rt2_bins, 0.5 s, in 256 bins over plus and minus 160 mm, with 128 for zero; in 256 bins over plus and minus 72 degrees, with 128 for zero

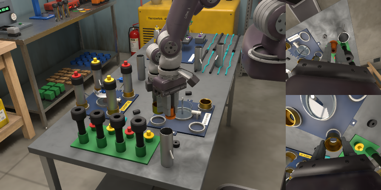R 443 135 90, 0 0 -100, -59 81 0, 52. L 336 315 196, 0 0 -100, 55 83 0, 18. Base. Camera 102 1049 681, 36 -80 -48, -92 -38 -6

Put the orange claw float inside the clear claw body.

0 131 129 95 128 128 128 131 128 128 128 128 128 128 220 128 128 128
